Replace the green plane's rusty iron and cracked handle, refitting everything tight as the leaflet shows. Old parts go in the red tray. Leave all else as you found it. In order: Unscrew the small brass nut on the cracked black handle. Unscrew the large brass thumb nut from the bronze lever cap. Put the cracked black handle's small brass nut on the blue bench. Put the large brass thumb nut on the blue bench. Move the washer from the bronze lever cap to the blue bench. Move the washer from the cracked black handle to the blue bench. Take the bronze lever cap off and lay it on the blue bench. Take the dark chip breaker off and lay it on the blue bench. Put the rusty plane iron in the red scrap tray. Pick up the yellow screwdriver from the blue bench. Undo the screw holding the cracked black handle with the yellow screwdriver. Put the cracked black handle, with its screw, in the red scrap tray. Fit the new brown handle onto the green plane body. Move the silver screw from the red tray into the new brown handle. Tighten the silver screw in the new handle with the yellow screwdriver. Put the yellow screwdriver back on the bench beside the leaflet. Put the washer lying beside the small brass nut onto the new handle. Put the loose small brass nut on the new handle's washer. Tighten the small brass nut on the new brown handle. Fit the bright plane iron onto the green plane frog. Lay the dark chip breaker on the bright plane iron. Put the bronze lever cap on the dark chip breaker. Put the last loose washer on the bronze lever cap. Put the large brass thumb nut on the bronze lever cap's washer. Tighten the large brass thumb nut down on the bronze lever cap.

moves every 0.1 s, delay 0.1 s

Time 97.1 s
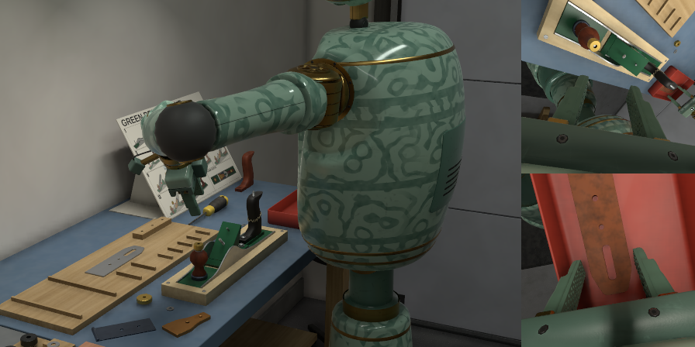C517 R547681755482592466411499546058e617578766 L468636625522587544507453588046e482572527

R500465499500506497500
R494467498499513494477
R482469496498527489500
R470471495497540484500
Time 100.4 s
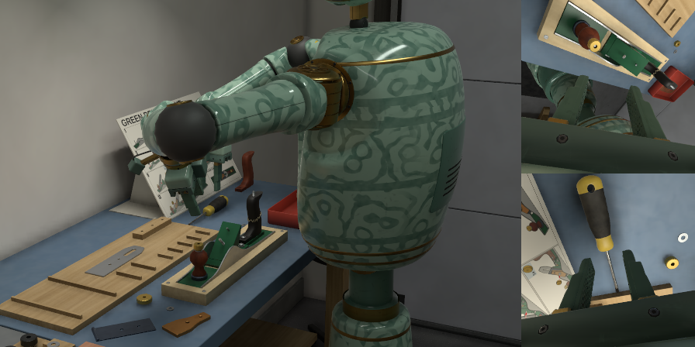C517 R468667744500600500589500454035e540576756 L468636625522587544507453588046e482572527

R514524468496491497500
R514527467
R515527465496491498500
R515524463e475532468
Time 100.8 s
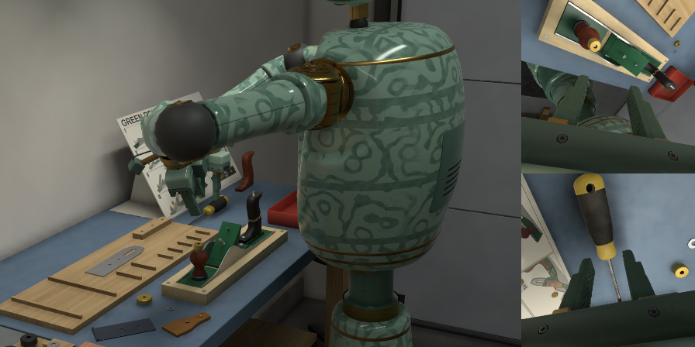C517 R467676745501600499589499454035e538582754 L468636625522587544507453588046e482572527

R516520462496490498500
R516515460
R518510460
hold
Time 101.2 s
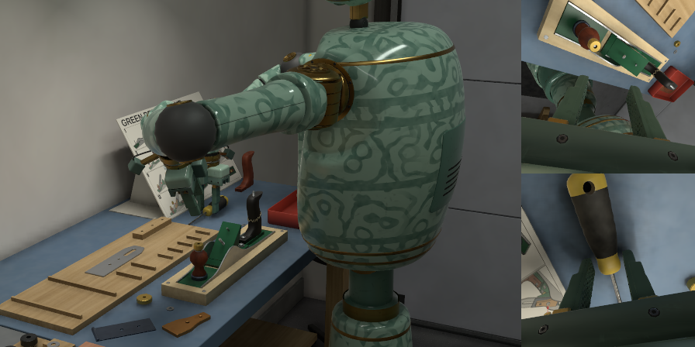C517 R467684745501600500589499454035e535586751 L468636625522587544507453588046e482572527

hold
R518500458495489498466
hold
hold
